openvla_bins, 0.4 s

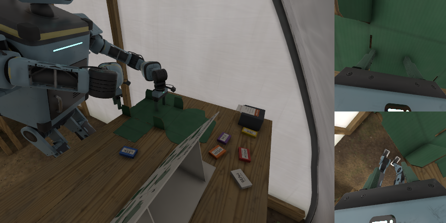R -308 -40 947, -2 83 56, 60 46 -66, 60. L -44 -34 999, 0 83 55, -50 48 -72, 79. Base. Camera 544, 1 -83 -56

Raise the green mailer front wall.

123 128 120 127 80 95 139 128 128 128 128 128 128 184 128 128 128
